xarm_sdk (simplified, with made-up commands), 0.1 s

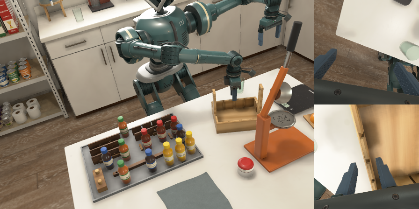R 431 126 838, 1 0 -100, 86 -52 1, 36. L 345 443 999, 0 0 -100, 0 -100 0, 110. Base. Camera 1293 -668 1720, -73 32 -61, 50 85 -15
right.set_servo_cartesian([430.8, 125.8, 838.4, 179.6, 0.0, 58.8])
right.set_gripper_position(275)
left.set_servo_cartesian([345.1, 443.0, 998.9, -180.0, 0.0, 0.0])
left.set_gripper_position(850)
base.move(0.0, 0.0, 0.0)

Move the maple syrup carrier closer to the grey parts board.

right.set_servo_cartesian([430.9, 125.7, 835.1, 179.5, 0.0, 59.0])
left.set_servo_cartesian([345.2, 442.9, 998.8, -180.0, 0.0, 0.0])
base.move(-0.1, -0.1, 0.0)
